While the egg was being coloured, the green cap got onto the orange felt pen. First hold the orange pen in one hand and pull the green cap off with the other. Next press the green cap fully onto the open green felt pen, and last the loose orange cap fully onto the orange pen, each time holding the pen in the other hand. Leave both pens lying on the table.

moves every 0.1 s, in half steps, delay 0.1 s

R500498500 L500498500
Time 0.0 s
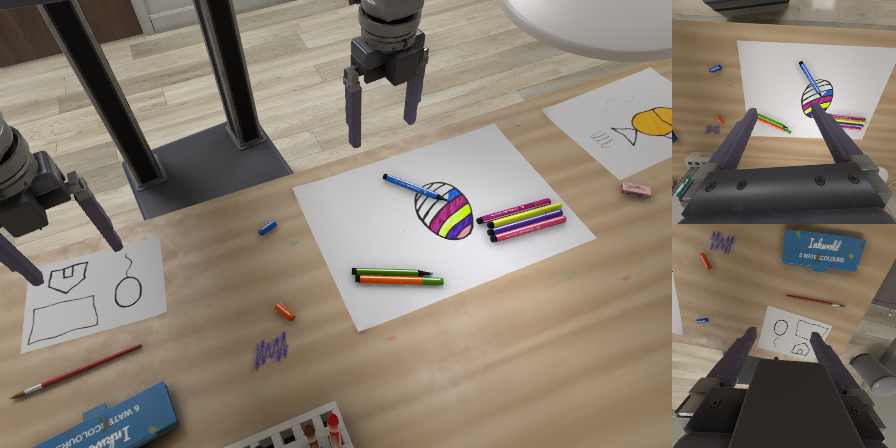C554 R418615322500600500413500451080e409552346 L510615374500600500587500549080e498552396

R500502500 L500502500
R499512502e500514500 L499512502e500514500
R499528502e499530502 L499528502e499530502
R499542502e500542500 L499542502e500542500
R500554500e500548500 L500554500e500548500
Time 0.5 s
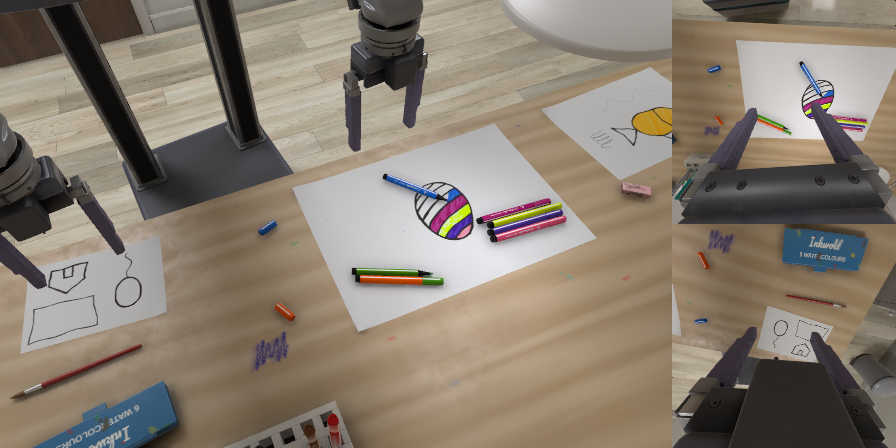C554 R418617322500600500413500451080e409555346 L510617374500600500587500549080e498555396

R500560500e500550500 L500560500e500550500
R500560500e500548500 L500560500e500548500
R499560502e500548500 L500560500e500548500
R499558502e500548500 L499558502e500548500
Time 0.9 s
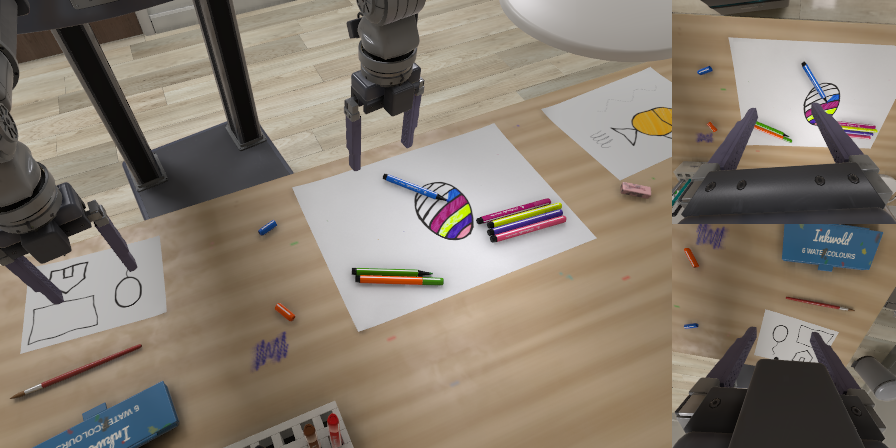C554 R418627322500600500413500451080e409565346 L510627374500600500587500549080e498565396

R500558500e500548500 L499558502e500548500
R500560500e500548500 L499560502e500548500
R500558500e500548500 L500560500e500548500
R499558502e500548500 L500558500e500548500
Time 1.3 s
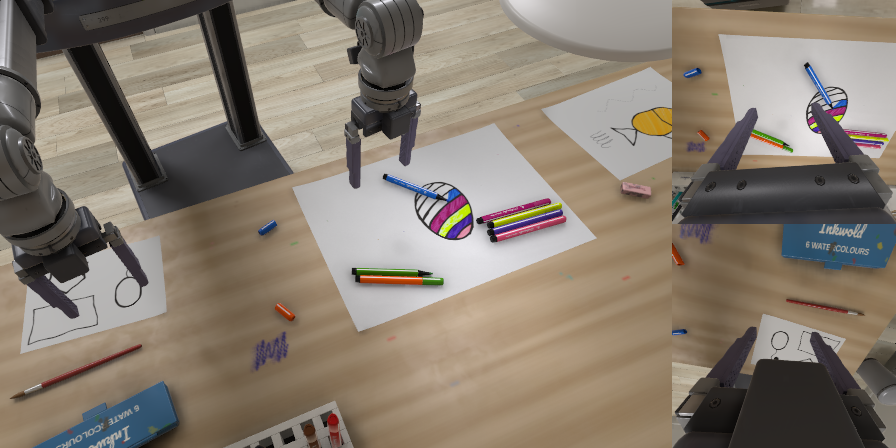C554 R418637322500600500413500451080e409575346 L510637374500600500587500549080e498575396

R499554502e500548500 L500554500e500548500
R499542502e500544500 L500542500e500544500
R500524500e500526500 L499524502e500526500
hold
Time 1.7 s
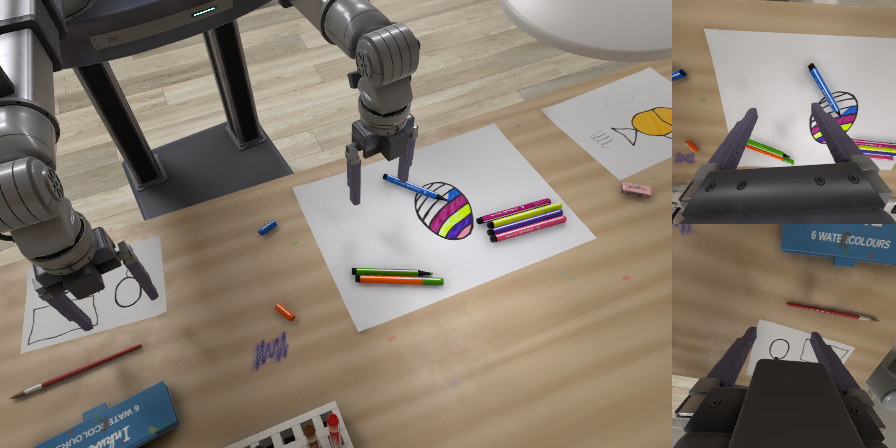C554 R418647322500600500413500451080e408584346 L510647374500600500587500549080e498584396

hold
L500496500
hold
hold
R512498503498496499460 L501498496500508500460
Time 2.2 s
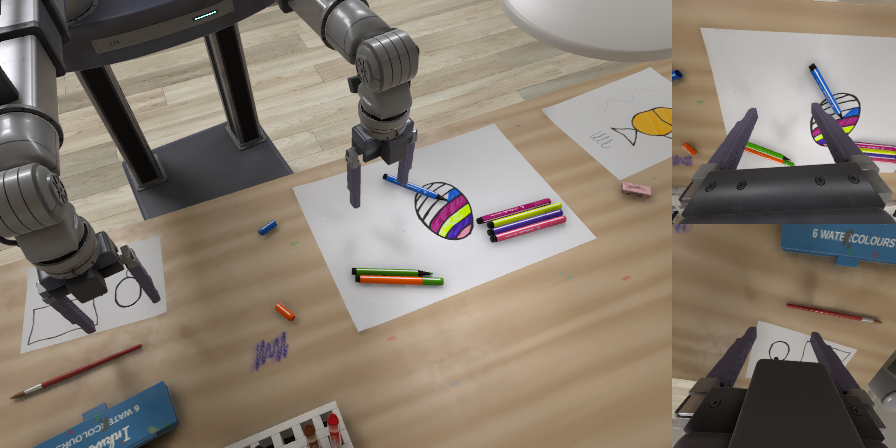C554 R418648322500600500413500451080e409585346 L510648374500600500587500549080e498585396

R529498506497490497460 L506498491500516500460
R557498511493482496460 L511498482498532499460
R579496515491474494500 L518498474498546499500
R599496519488468491500 L522498467498558499460
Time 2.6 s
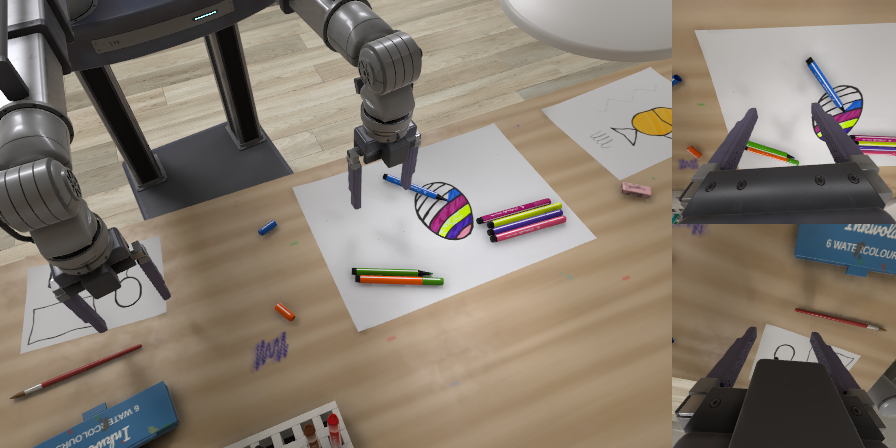C554 R423648323502600498416500445080e412585348 L511648372500600500592500539078e499585394

R610494522489464489460 L525498461498564499460
R614494523487462488462 L525498461496566499464
R615494521489462489500 L525498461496568499500
R616492522489462487500 L523498461498568499500
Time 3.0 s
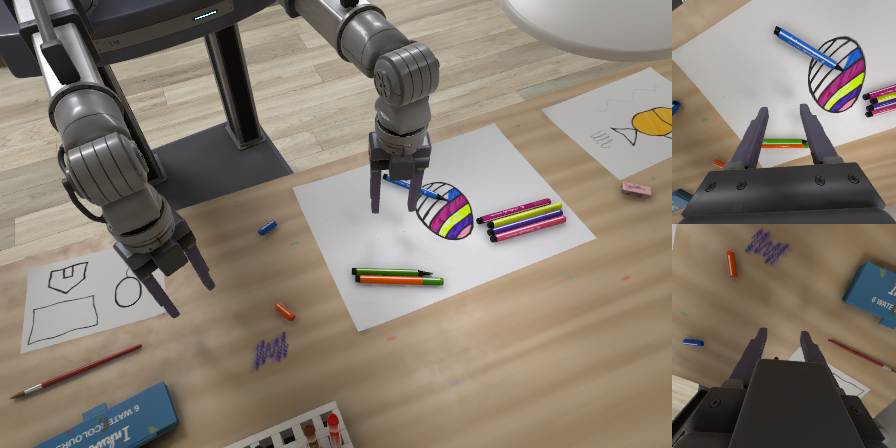C554 R441648327508599492429500430049e426585355 L515648366500600499600500504046e503585388

R615490521492464485500 L523498461498568501500
R612490522492464485500 L523498463498566501500
R612488522492464485500 L525498463498566501500
R614488523492462483500 L525498461498566501500
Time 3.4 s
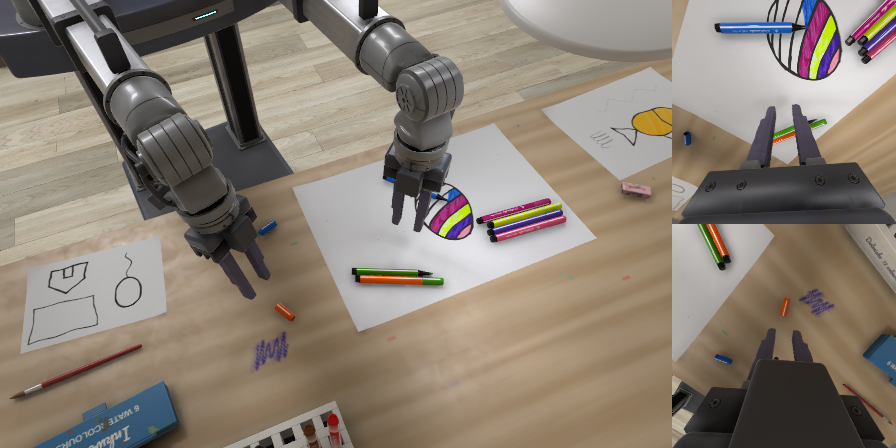C554 R467646332521597489452500412024e439585359 L521648357498600497588500453024e509585381

R612486522494462484500 L525498461498566501500
R612486522496462484500 L523498461498568501500
R608484521496464484500 L523496463498568501500
R595486518498470485500 L525498461498568501500
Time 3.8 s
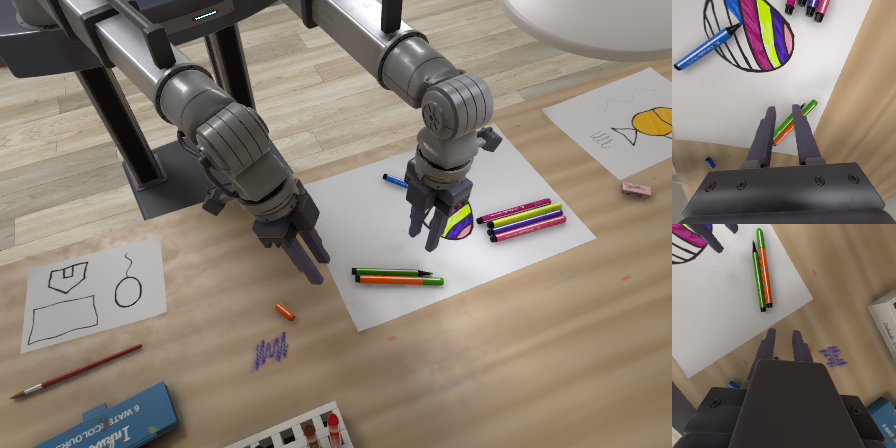C554 R490644336533594492477499403024e453585360 L526648349495600497558500419024e516585372

R573488514499476487500 L525498463499566502500
R543490508500486492500 L522498465499562502500
R519494505 L517498467499554502500
R505496504501498498500 L513496477499540502500
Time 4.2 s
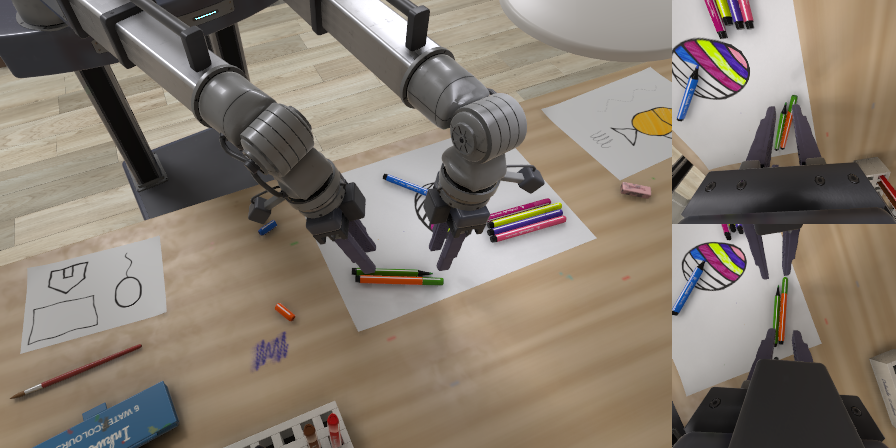C554 R506643339542591497494500400024e462585359 L531648341493600499516500401024e522585363

L508496486500526500500
L504496495500514500500
hold
hold
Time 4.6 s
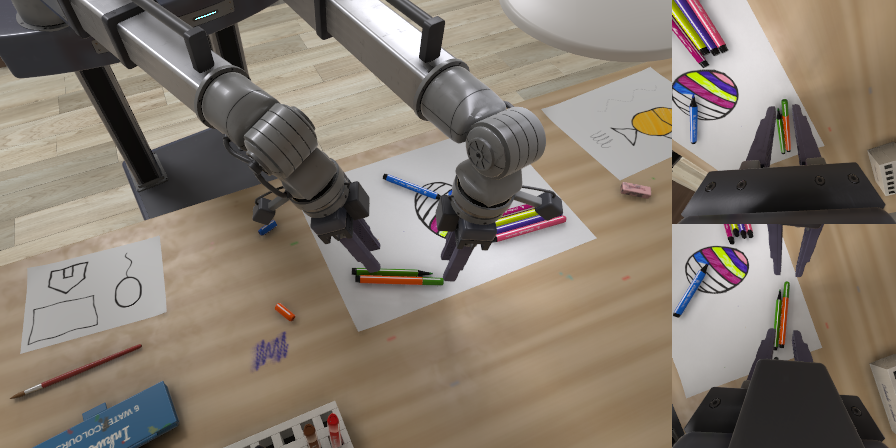C554 R507642339542591498495500400024e462585359 L533648338492600501495500400024e525585359

hold
hold
hold
R498498501
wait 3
R499502502 L500502500
R499516502e499518502 L499516502e499518502
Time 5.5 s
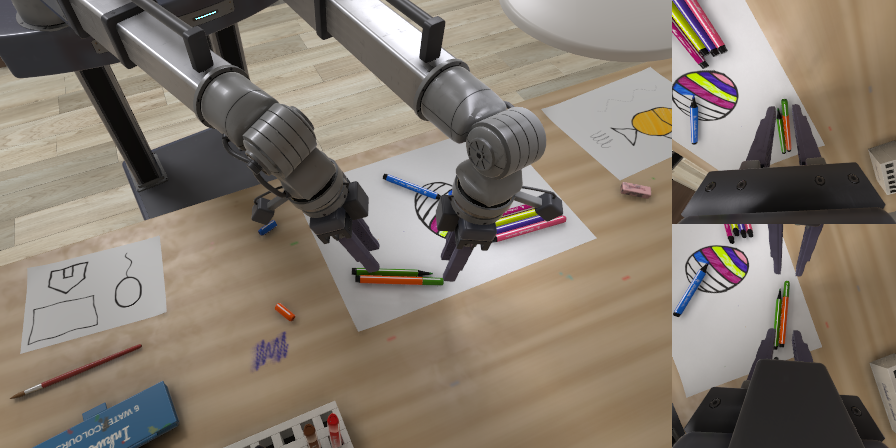C554 R506642339542591498495500400024e462585359 L533648338492600501495500400024e525585359

R499532502e499536502 L499532502e499536502
R498546501e502544501 L499544502e499544502
R498546499e500548500 L498546499e500548500
R500534500e500538500 L498534499e499538502
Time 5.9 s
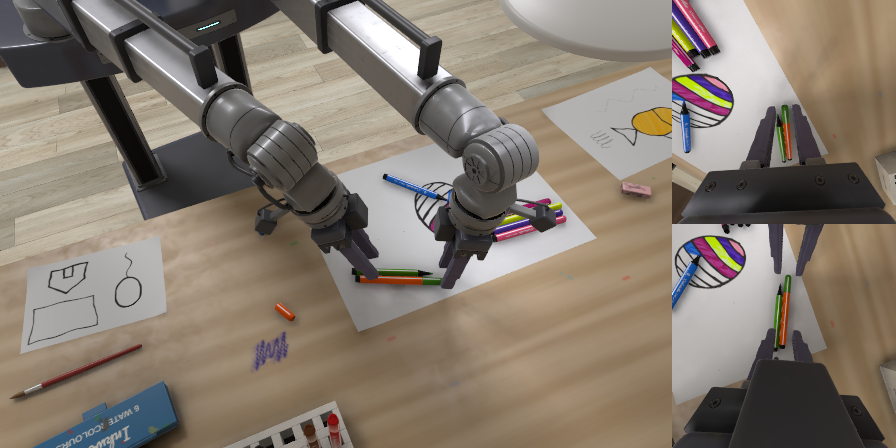C554 R506649339542591498495500400024e462591359 L533655338492600501495500400024e525591359

R500516500e500518500 L498516499e499518502
hold
hold
hold
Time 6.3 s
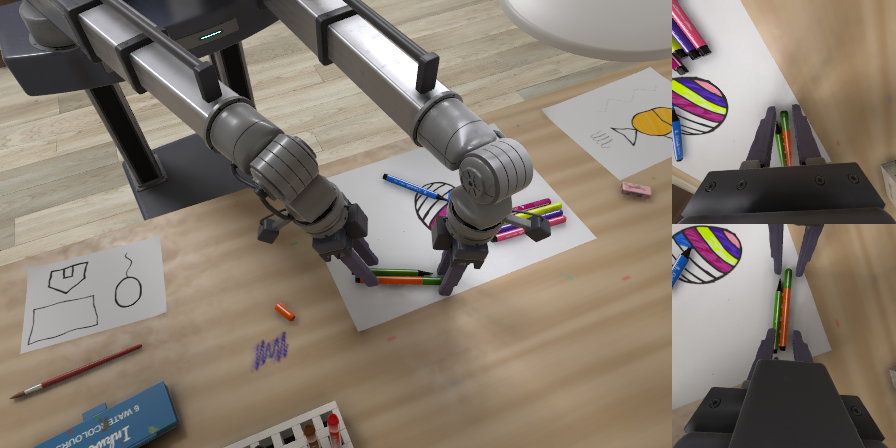C554 R506653339543590498495500400024e462596359 L533659338492600501495500400024e525596359

hold
L495498503
L493498502498500499476
L493498502
hold
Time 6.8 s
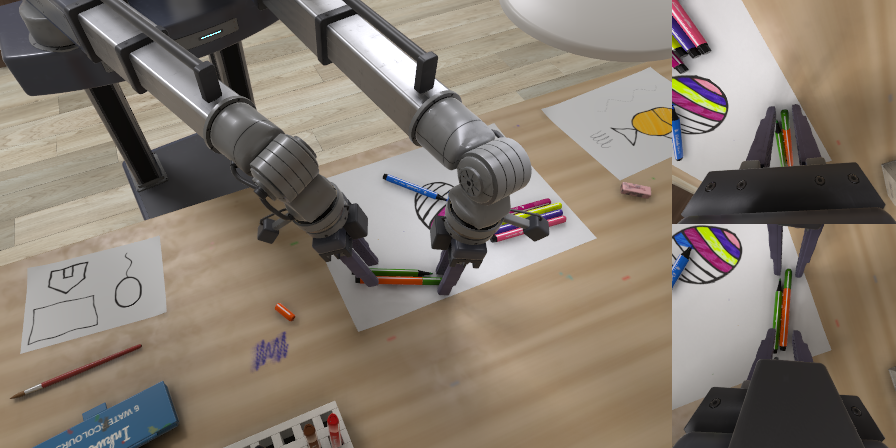C554 R506653339542591498495500400024e462596359 L532659338492600500495500400024e524596359

hold
hold
hold
hold
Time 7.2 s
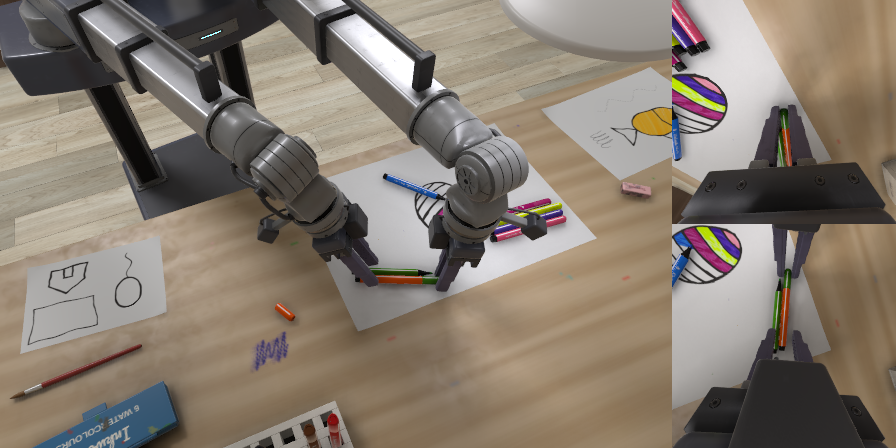C554 R506653339542591498495500400024e462596359 L532659338492600500495499400012e524596360

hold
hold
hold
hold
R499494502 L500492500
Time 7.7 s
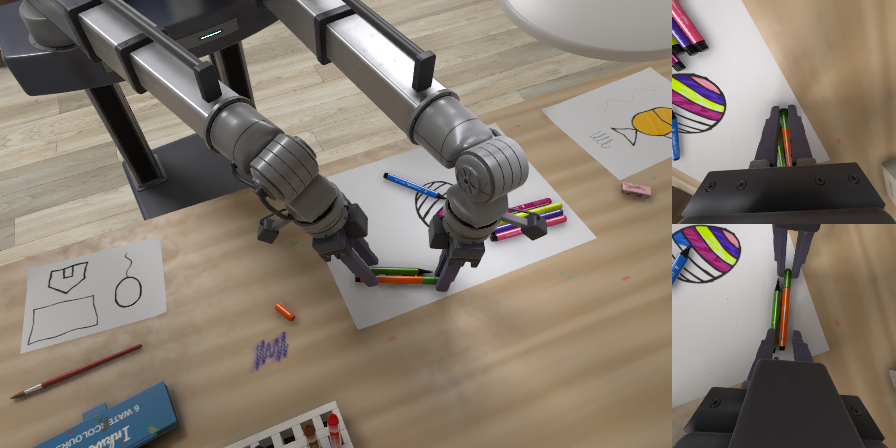C554 R506653339542591498495500400024e462596359 L532659338492600500495499400012e524596360

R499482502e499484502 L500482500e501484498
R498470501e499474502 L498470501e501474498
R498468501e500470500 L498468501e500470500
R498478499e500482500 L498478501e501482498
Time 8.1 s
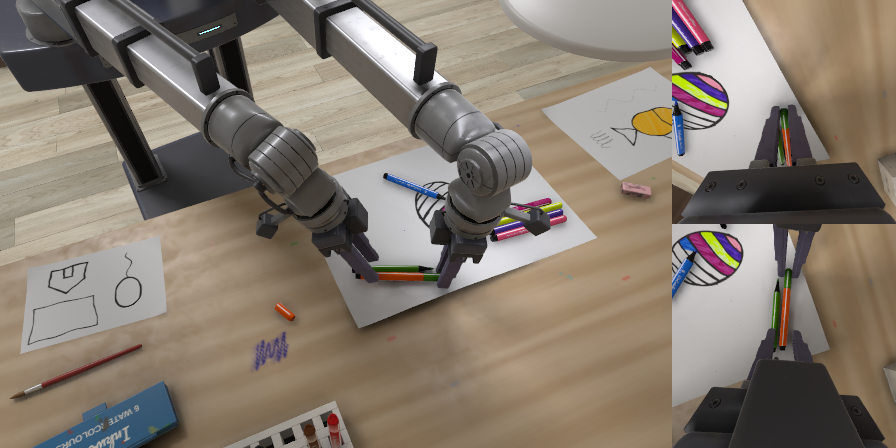C554 R506649339542591498495500400024e462593359 L532655338492600500495499400012e524593360

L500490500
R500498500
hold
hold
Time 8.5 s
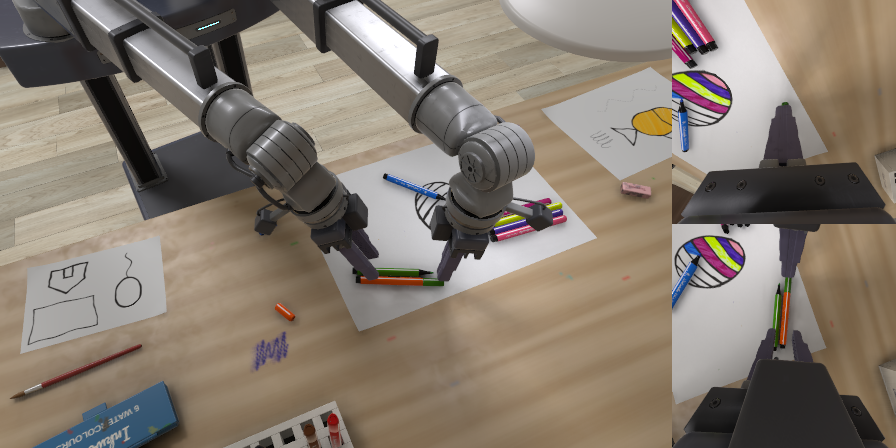C554 R506648339542591498495500400024e462591359 L532654338492600500495499400000e524591360

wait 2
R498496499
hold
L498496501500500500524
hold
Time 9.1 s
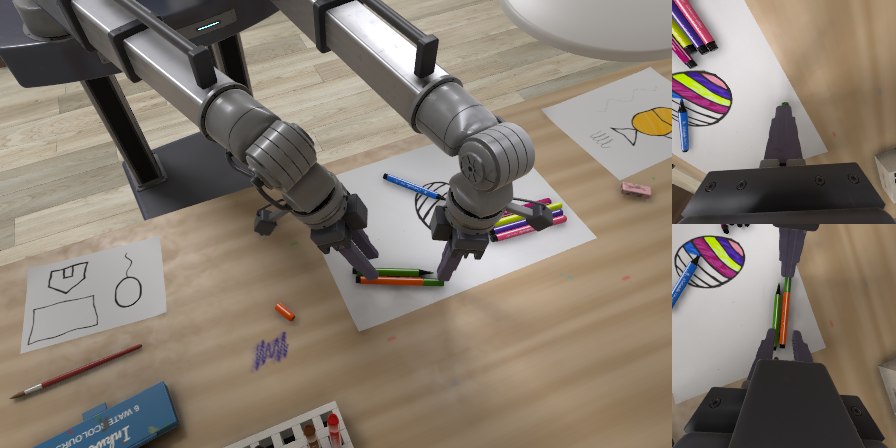C554 R506648339543590498495500400024e462591359 L532654338492600500495499400000e524591360

hold
R499498502
L500498500
hold
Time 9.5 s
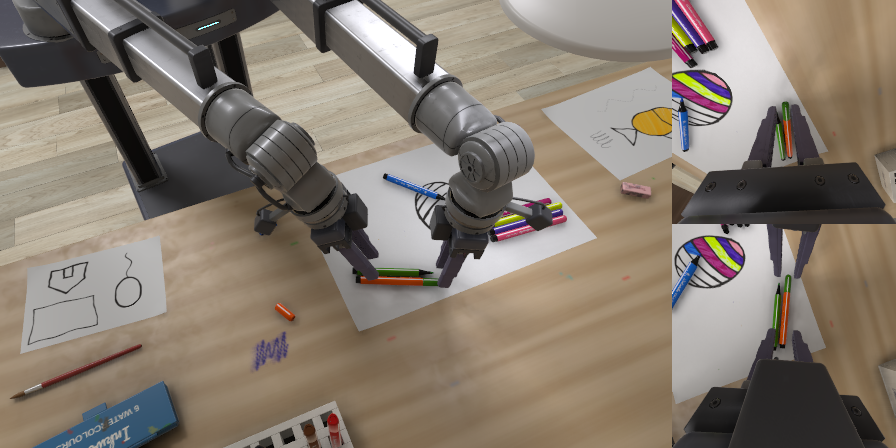C554 R506648339542591498495500400024e462591359 L532654338492600500495499400024e524591360

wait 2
R500498500500502500500 L502498499500502500500
L505498497
hold
L502498501
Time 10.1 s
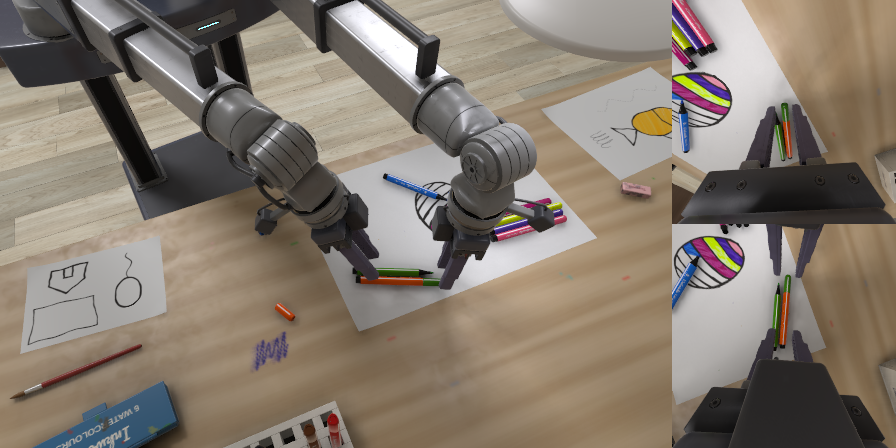C554 R506648339542591498494500400024e462591359 L533654337492600500494500400024e524591359

hold
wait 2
R498502501 L498502501
R498514501e499516502 L498514501e499516498
R500524500e499528502 L500524500e499528498
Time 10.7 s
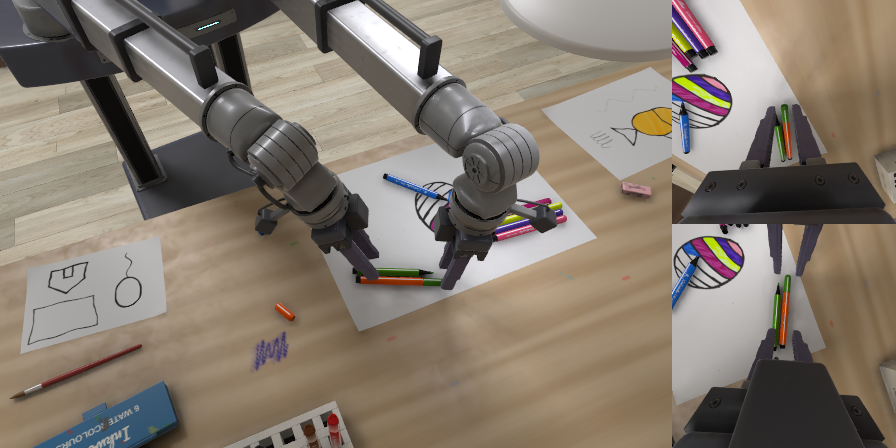C554 R506648339542591498494500400024e462591359 L533654337492600500494500400024e525591359

R500526500e500530500 L500528500e501530498
R500516500e499520502 Le501520498
hold
hold
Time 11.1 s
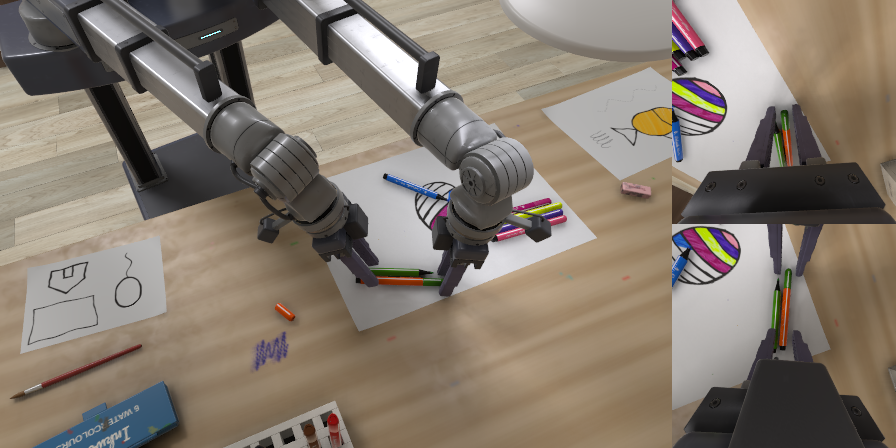C554 R506653339542591498494500400024e462596359 L533658337492600500494500400024e525596359

hold
hold
L496498501
L493498502502500499476
hold
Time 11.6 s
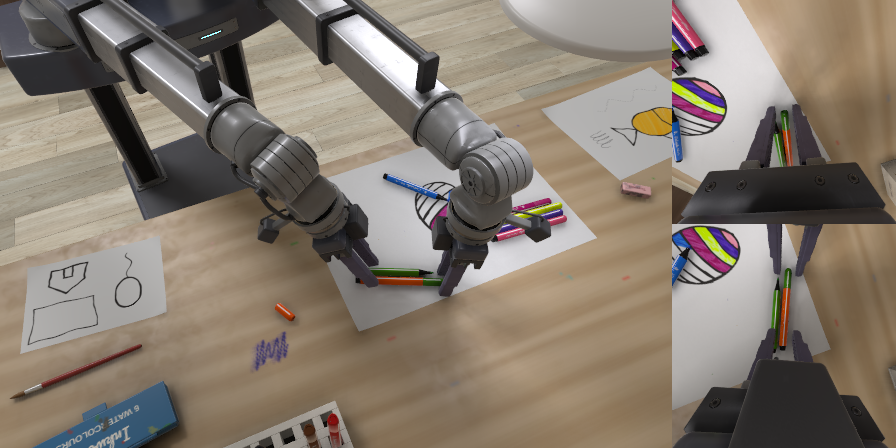C554 R506653339542591498494500400024e462596359 L533659337492600500494500400024e525596359

hold
hold
hold
hold
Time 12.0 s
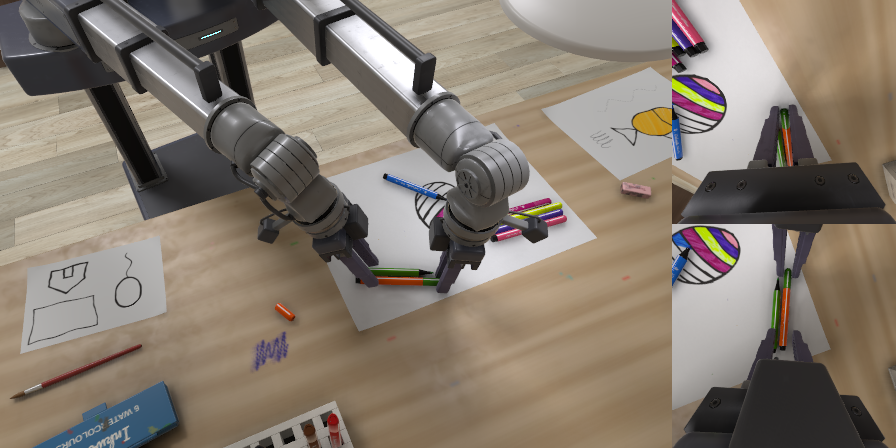C554 R506653339542591498494500400024e462596359 L532659337493600501494501400012e524596358

hold
hold
R498494501 L500494500
R498482501e499486502 L500482500e502486501
R499470502e499474502 L499470502e501474502
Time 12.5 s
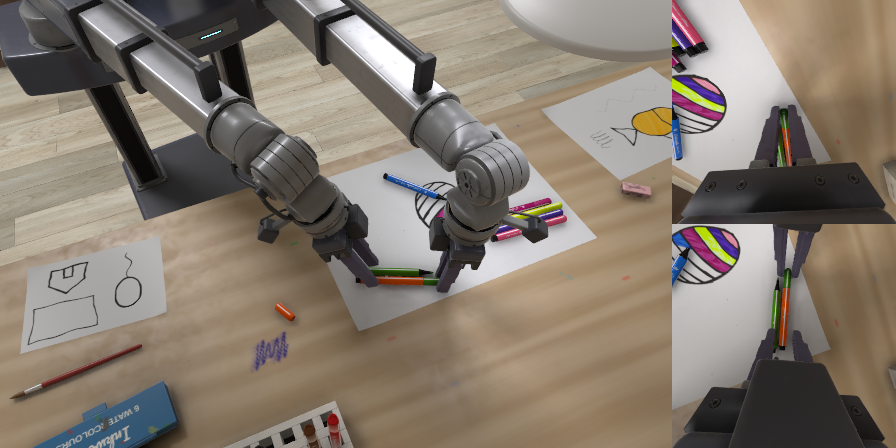C554 R506653339542591498494500400024e462596359 L532659337493600501494501400012e524596358

R499468502e501470502 L498466501e499470502
R499478502e501482502 L498478501e499482502
hold
hold
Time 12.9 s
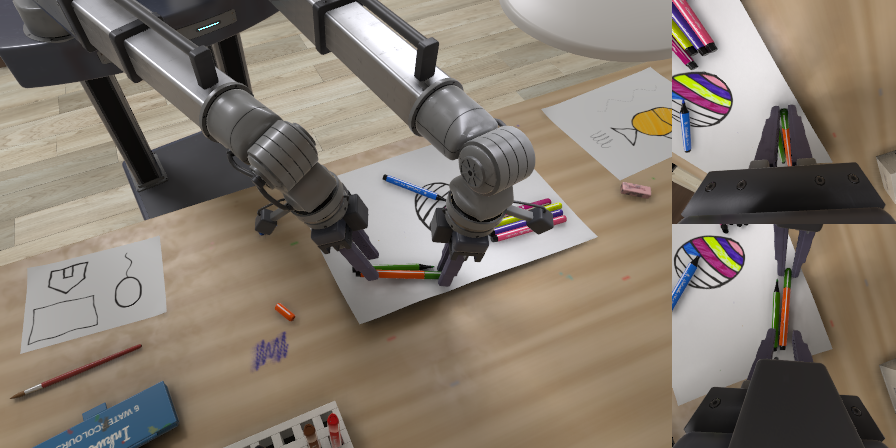C554 R506648339542591498494500400024e462591359 L532654337493600501494501400012e524591358

hold
hold
R498500499499500504500
R498504499500500508500
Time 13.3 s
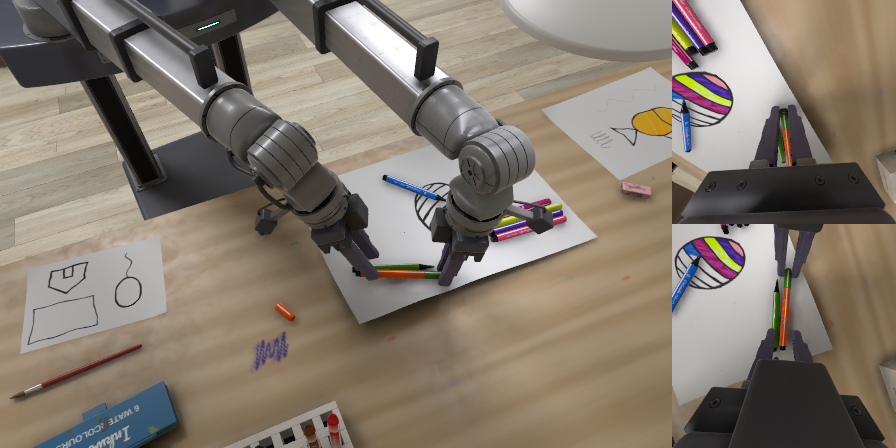C554 R506648339542591497494500400024e462591359 L532654337493600501494501400012e524591358

R498510501500500515500
R498514501502500521500
R498518501503502528500
R498516499502502532500
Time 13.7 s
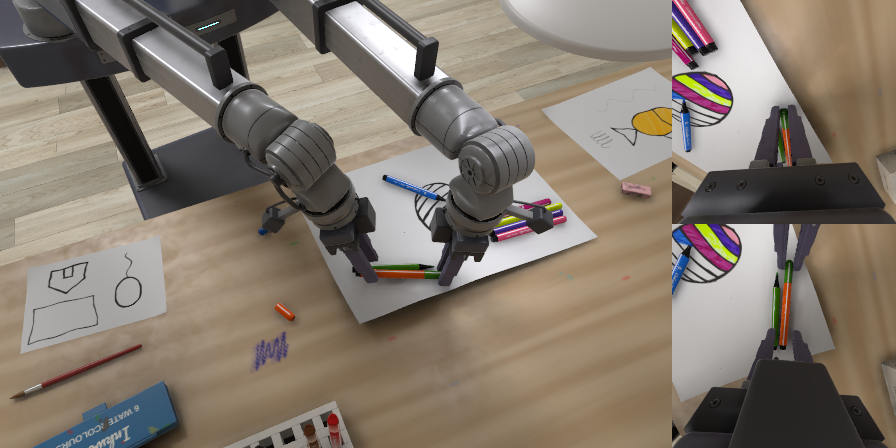C554 R506651339531595498494500400024e467591358 L532654337493600501494501400012e524591358

R498512501502500532500
R496508501501500527500
R498504501501500519500
R498500501501500513500
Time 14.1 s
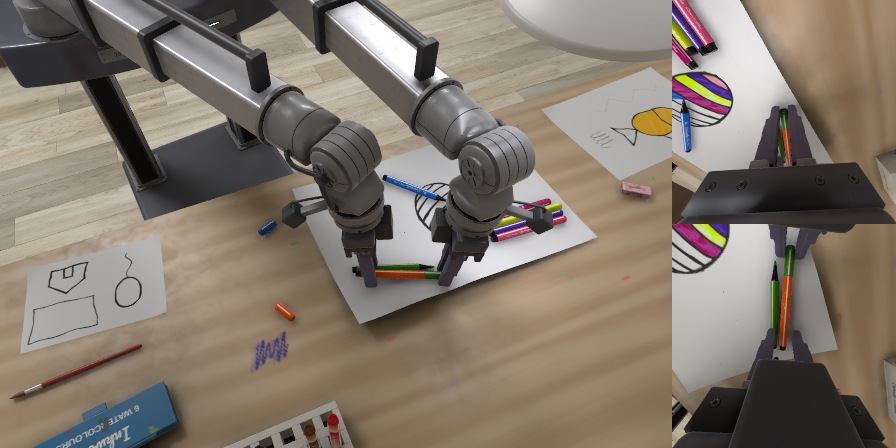C554 R506653339512599499493500400024e478591357 L532654337493600501494501400012e524591358

hold
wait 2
R499498502500500500476
hold
hold
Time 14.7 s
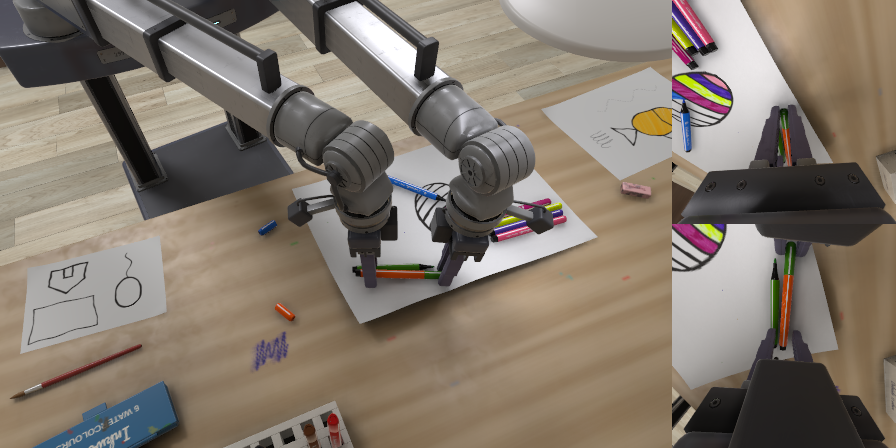C554 R505654339508600499493500400024e482591356 L532654337493600501494501400012e524591358

hold
hold
hold
hold
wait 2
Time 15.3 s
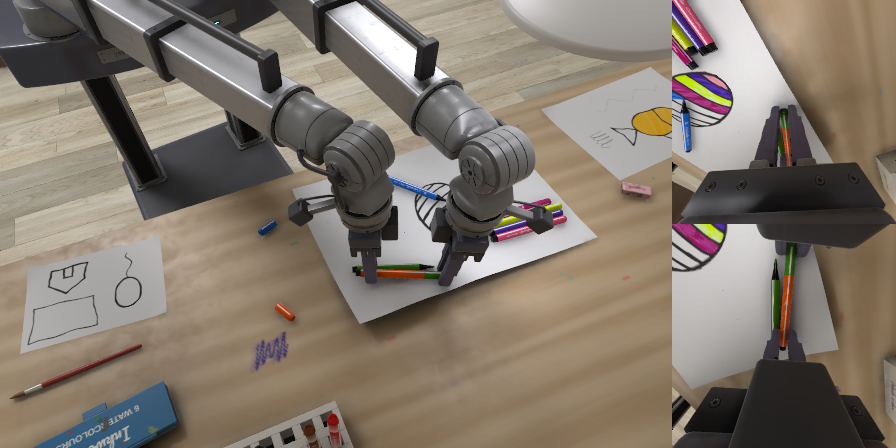C554 R506654339508600499493500400011e482591356 L532654337493600501494501400012e524591358

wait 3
L498498501500500500510
L498498501500500500506
hold
R498496499
L499496502
hold
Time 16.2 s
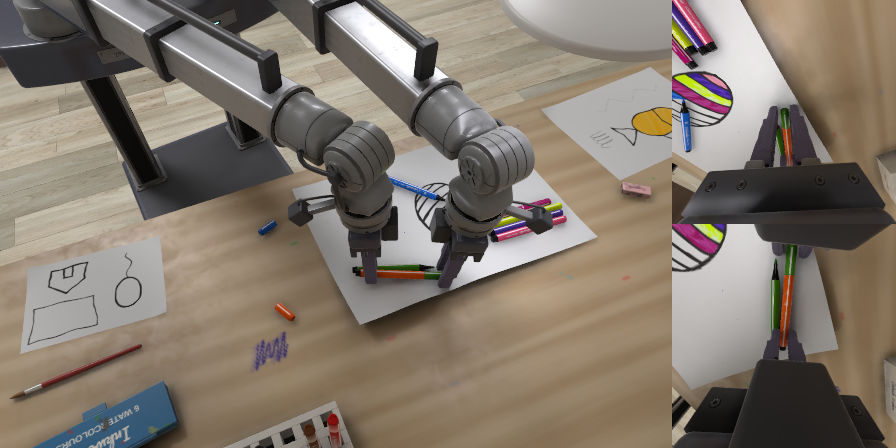C554 R506654339508600499493500400011e482591356 L532654337493600501494501400018e524591358

hold
hold
R499496502499500498500 L496496501
R499494502500500494500 L491496502
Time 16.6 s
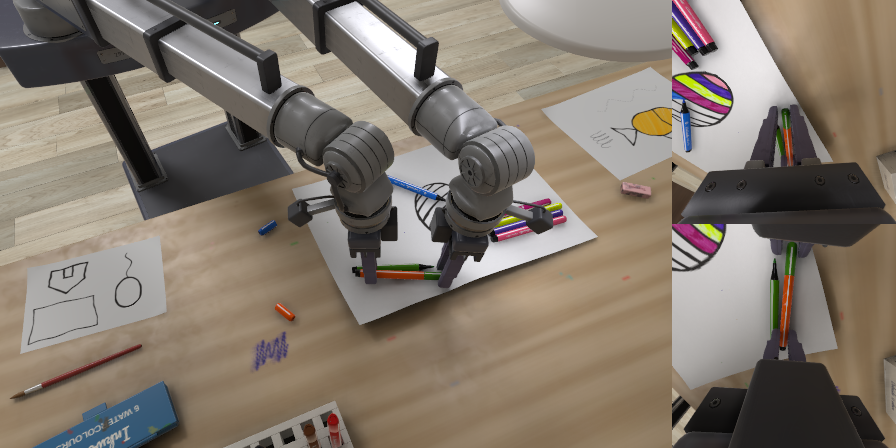C554 R505654339508600499493500400011e482591356 L532654338493600501494501400018e524591358

R499492502500500485500 L487496501
R500490500498500477500 L489496501
R500488500497500474500 L491498502
R499488502498500479500
